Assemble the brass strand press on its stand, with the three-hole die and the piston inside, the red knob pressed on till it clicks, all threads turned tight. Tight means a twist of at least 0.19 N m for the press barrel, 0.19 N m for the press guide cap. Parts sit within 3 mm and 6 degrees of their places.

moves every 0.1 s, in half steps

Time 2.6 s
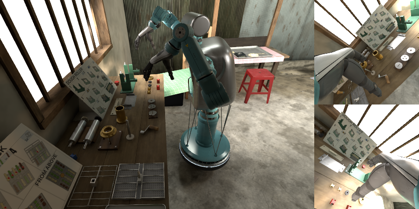C534 R477577537500600500401500514096t515488623i521606624m504606625e522545602 L499583432500600500599500486096t515512623i521394624m504394625e555592398

hold
R507498493496500499500
R519496483492500499500
R526500470483498495500
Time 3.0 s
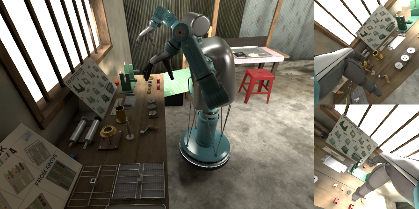C534 R480577534501600496401501514096t515488623i521606624m504606625e522545602 L499583432500600500599500486096t515512623i521394624m504394625e555592398

R524510457472498487500
R526516446459500479500
R534516433448502471500
R548504423436506460500
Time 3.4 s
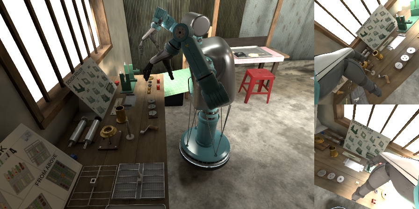C534 R487579520518592464403523510096t515488623i521606624m504606625e518550603 L499583432500600500599500486096t515512623i521394624m504394625e555592398

R556492414428512449500
R552480424432514447500
R541472442444514452500
R532466457451514455500
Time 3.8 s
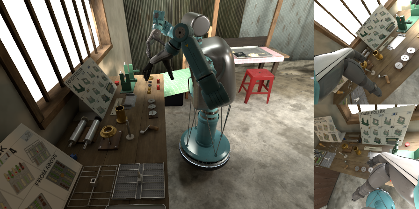C534 R498573504539556427419559501096t515488623i521606624m504606625e512560605 L499583432500600500599500486096t515512623i521394624m504394625e555592398

R529464460455514456500
R524460466455514454500e488532512
R517452473454516447500
R510444477455518443500
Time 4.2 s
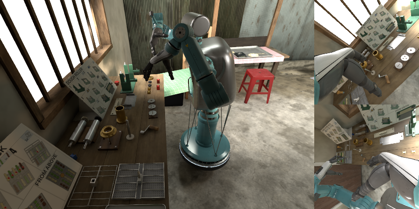C534 R503564497543519412440579488096t515488623i521606624m504606625e509567607 L499583432500600500599500486096t515512623i521394624m504394625e555592398

R510442477455518443500
R503444484456518439500
R487442496457518434500
R475442504460520430500
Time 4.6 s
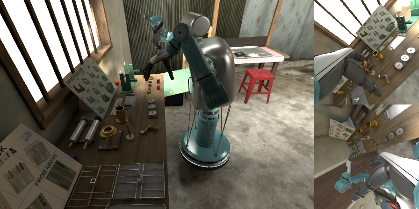C534 R501548494525468409482591463096t515488623i521606624m504606625e507574609 L499583432500600500599500486096t515512623i521394624m504394625e555592398

R475440506460520430500
R468448511458520428500
R454460520458520426500
R442466528461520422500
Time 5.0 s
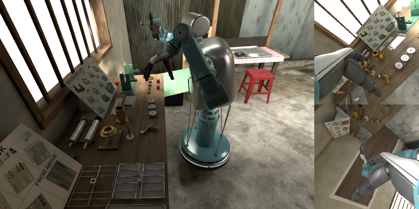C534 R491536498485439422521575437096t515488623i521606624m504606625e507576613 L499583432500600500599500486096t515512623i521394624m504394625e555592398

R442466530461518422500
R441478534461518422500
R434498541463518420500
R429510546463518420500e542440528
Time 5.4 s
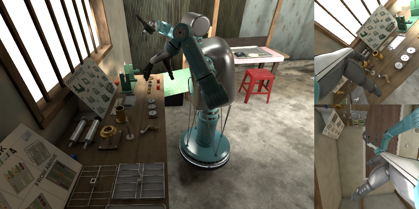C534 R476533506440443444545534417096t515488623i521606624m504606625e514564621 L499583432500600500599500486096t515512623i521394624m504394625e555592398

R427514548463520420500e532456516
R431526547463520422500e529462511
R439542548465520423500e525470510
R442554551466520425500e521478510
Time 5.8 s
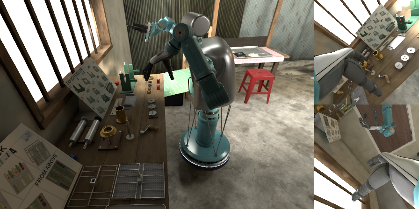C534 R461541517409475466538486408096t515488623i521606624m504606625e520557624 L499583432500600500599500486096t515512623i521394624m504394625e555592398

R444558551466522425500e517482507
R453564549468522427500e515484507
R466574545472522430500e515484507
R476580545473524432500e513486504
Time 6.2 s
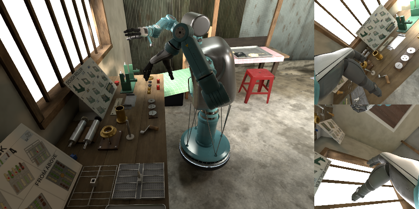C534 R452558528404520483506453412096t515488623i521606624m504606625e523554625 L499583432500600500599500486096t515512623i521394624m504394625e555592398

R476582545473524432500e510490502
R484582544475524437500e510490502
R497580540478526441500
R506580538479526444500
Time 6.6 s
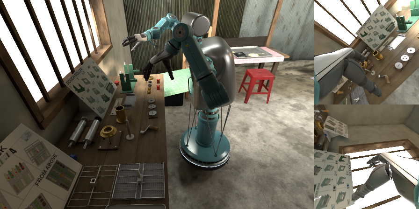C534 R450577538419559492467444424096t515488623i521606624m504606625e525552627 L499583432500600500599500486096t515512623i521394624m504394625e555592398

R508580538481526444500
R518594546481530436500e510492504
R535610555481538424500e511492506
R551610558483544422500e509496508
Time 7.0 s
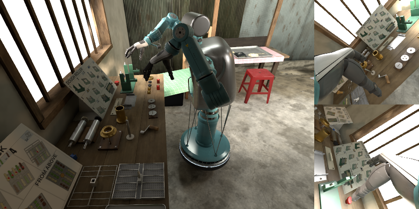C534 R456599548456590497426462445096t515488623i521606624m504606625e527552628 L499583432500600500599500486096t515512623i521394624m504394625e555592398

R558600551488542431500e505502509
R556578542494534444500e503502507
R549558535498528455500
R538540527500520467500
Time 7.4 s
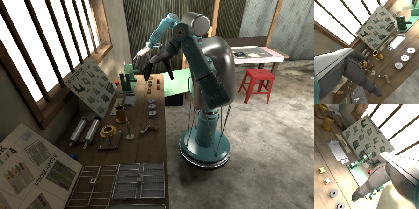C534 R469615557493600499406493467096t515488623i521606624m504606625e527552630 L499583432500600500599500486096t515512623i521394624m504394625e555592398

R526526517502512478500
R513512508502506488500
hold
hold
hold
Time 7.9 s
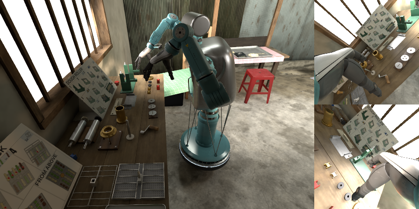C534 R472617559500600500404500471096t515488623i521606624m504606625e527553630 L499583432500600500599500486096t515512623i521394624m504394625e555592398

B499504505
B496516517
B491530533
B486542547
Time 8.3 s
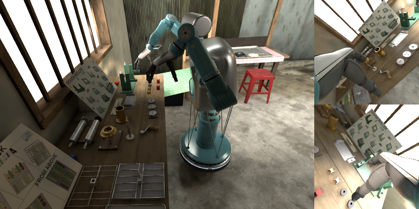C534 R471617551500600499406500467096t515488623i521606624m504606625e523553620 L503583425500600499599500489096t515512623i521394624m504394625e563592389

B484550556
B483553558
B484550555
B486542547
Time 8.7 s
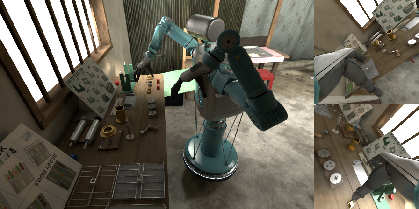C534 R475617501500600500413500450096t515488623i521606624m504606625e513553583 L530584383500600500600500508096t515512623i521394624m504394625e593592363

B490531535
B495517519
hold
hold
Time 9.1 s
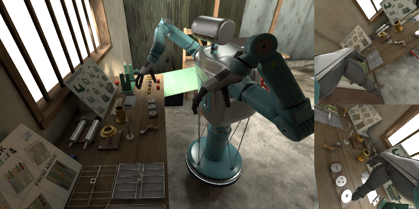C534 R479617483500600500417500444096t515488623i521606624m504606625e512553568 L542583369500600500599500515096t515512623i521394624m504394625e606592354

hold
hold
hold
hold
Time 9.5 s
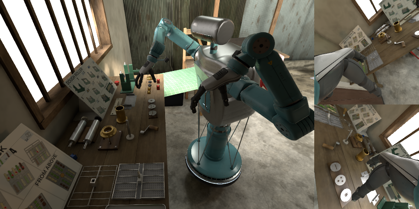C534 R479617484500600500417500444096t515488623i521606624m504606625e512553569 L542583370500600500599500515096t515512623i521394624m504394625e605592354

hold
Rm500499500
Ri498500500m500485500
Ri496500500m500453485
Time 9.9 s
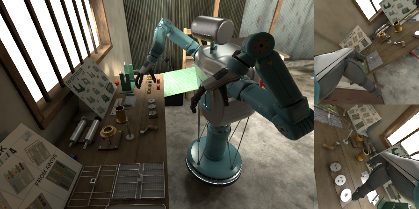C534 R479617484500600500417500444096t515488623i521606624m504602625e512553569 L542583370500600500599500515096t515512623i521394624m504394625e605592354

Ri495500500m501445465
Rm502460454
Ri498500500m502483465
hold
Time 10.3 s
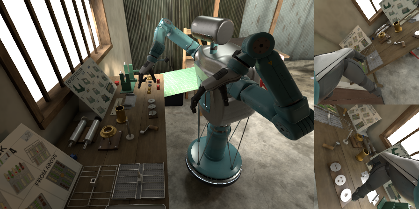C534 R479617484500600500417500444072t515488623i516604624m506545580e512553568 L542583370500600500599500515096t515512623i521394624m504394625e605592354

hold
hold
R504520496t500505501i500495501
R507542490t500511501i500489501
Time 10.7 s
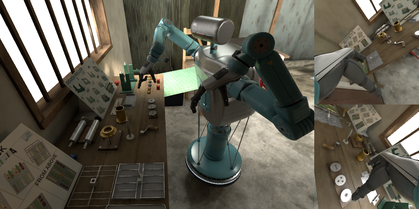C534 R479619484500600500417500444069t515489623i516604624m506543575e511553568 L542583370500600500599500515096t515512623i521394624m504394625e605592354

R511564483500508500500t500512501i500488501
R514576480500514500500t500511499i500488495
R515582479500516500500t500511493i500487487e473522451
R514580480500516500500t500511487i500494493e474526449
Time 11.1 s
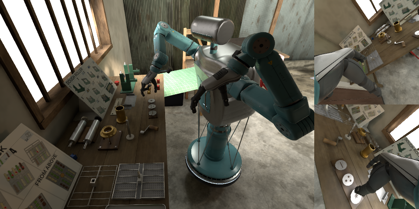C534 R482634480500600500413500451044t515505623i516585620m506543575e506558560 L542583370500600500599500515096t515512623i521394624m504394625e605592354

R513570484500514500500t500503494i500496493e477530453
R508560488500512500500t500503493e480532465
R504546493500508500500t500503498i500497497m500500499e485528472
R502536496500506500500t500506498i500496499m500500497
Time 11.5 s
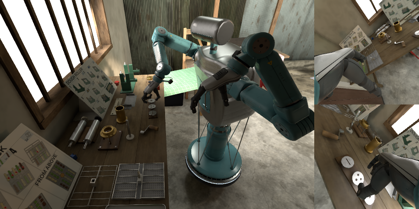C534 R484647477500600500409500459035t516512613i516581613m506543574e502564552 L542583370500600500599500515096t515512623i521394624m504394625e605592354

R501520498t499500498i499501499m500501500
Rm500500501
hold
Ri500501500
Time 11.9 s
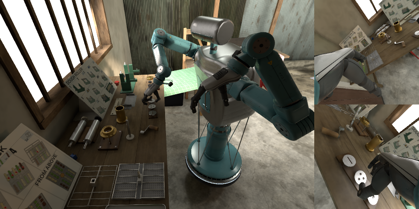C534 R484649477500600500408500460035t515512611i515581612m506543574e501566551 L542583370500600500599500515096t515512623i521394624m504394625e605592354

hold
hold
hold
R499500502
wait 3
R501510498
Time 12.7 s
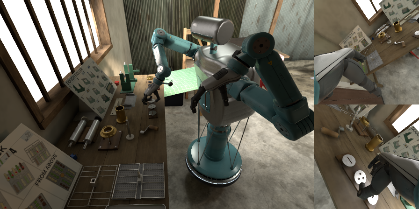C534 R484650477500600500408500460035t515512611i515581612m506543574e501566551 L542583370500600500599500515096t515512623i521394624m504394625e605592354

R503520499
R502526501
R500528500499498502500
R500526500
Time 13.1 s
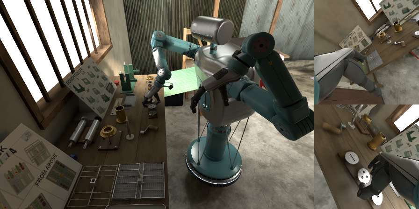C534 R484654477500600500409500460035t515512611i515581612m506543574e499569550 L542583370500600500599500515096t515512623i521394624m504394625e605592354

R500520500500500500500
R500512500
hold
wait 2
Rt501506496i501494496
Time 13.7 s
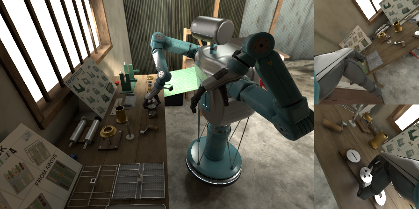C534 R484657477500600500408500460035t515512611i515581612m506543574e499571550 L542583370500600500599500515096t515512623i521394624m504394625e605592354

Rt502511496i502489496
Rt502511497i502489497
Rt501502500i500502500
Rt499500500i500501500m500500499
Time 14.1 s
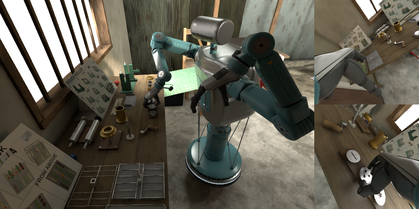C534 R484657477500600500409500460026t516518608i516575609m506543574e499571550 L542583370500600500599500515096t515512623i521394624m504394625e605592354

Ri500500499m500500497
Rt500501500i500499500
R500500500t501501500m500500501
R500498500t500500501i500501501
R500498500t500499501i500502503
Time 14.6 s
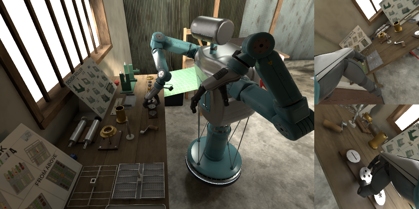C534 R484657477500600500409500460027t516518608i516576609m506543573e499571550 L542583370500600500599500515096t515512623i521394624m504394625e605592354

R500498500t500498501i500502504
Rt500497502i500502505
Ri500501502
Rt499496503i499500499
Rt499498502i499501498
R500498500t500498501
R500484500e506480501
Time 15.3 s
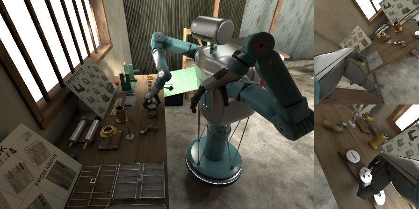C534 R484656477500600500409500460034t515513612i515580612m506543574e499571550 L542583370500600500599500515096t515512623i521394624m504394625e605592354

R500468500t500500499
R500464500i500501500
R497470501
R497482501
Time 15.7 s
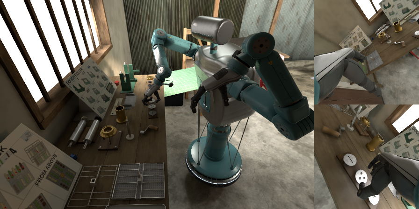C534 R484650477500600500409500460034t515513611i515581612m506543574e501566551 L542583370500600500599500515096t515512623i521394624m504394625e605592354

hold
hold
hold
R501512498500502500500
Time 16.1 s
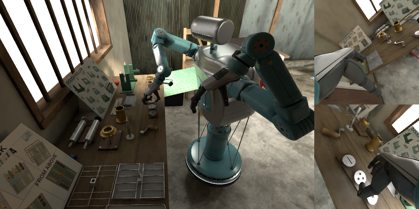C534 R484649477500600500408500460034t515513611i515581612m506543574e501565551 L542583370500600500599500515096t515512623i521394624m504394625e605592354

R501522498
R501528498
R500528500
R500526500
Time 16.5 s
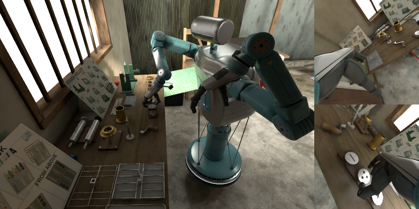C534 R484655477500600500408500460034t515513611i515581612m506543574e499569550 L542583370500600500599500515096t515512623i521394624m504394625e605592354

R500522500
R500512500
hold
hold
Rt501502497i501498496
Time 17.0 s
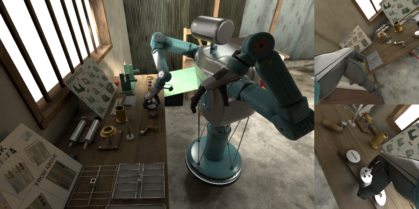C534 R484657477500600500408500460034t515513611i515581612m506543574e499571549 L542583370500600500599500515096t515512623i521394624m504394625e605592354

Rt502508496i502492496
Rt502511496i502489496
Rt501511498i501490499
Rt499499500i499502500
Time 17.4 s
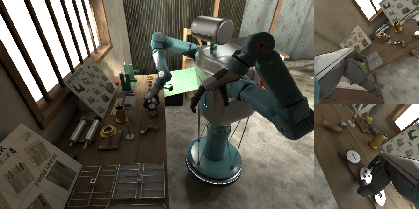C534 R484657477500600500408500460025t516519607i516575609m506543574e499571549 L542583370500600500599500515096t515512623i521394624m504394625e605592354

R499504502t499500500i499500499m500500498
R499502502i500500499m500500497e502492501
R496484504t501504498i501496498m500500497
R488460510t501504499m500500497
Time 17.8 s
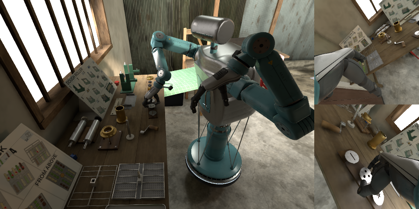C534 R483656477500600500408500460026t516519607i516575608m506543571e499570549 L542583370500600500599500515096t515512623i521394624m504394625e606591354

R474440521t501504499i501495499m500500497
R461428532501502498500t500505499m500500497
R451424540501504498500i501494499m500500497e529456550
R444422544500504500500t500506499i501494498m500500497e529462548
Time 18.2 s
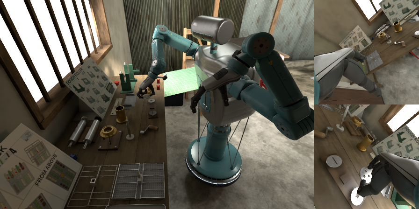C534 R474640484500600500407500462026t517519607i517575608m506544567e504561559 L542583370500600500599500515096t515512623i521394624m504394625e606591354

R444426545500504500500e528472552
R446428545m500500497e524480546
R451438540500502500500e521484538
R456446534
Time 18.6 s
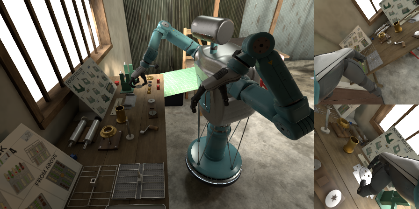C534 R463625493500600500407500464026t517519607i517575608m506544564e509557568 L542583370500600500599500515096t515512623i521394624m504394625e606591354

R465456529500502500500m500501499
R473464522
R485480512
R494494504
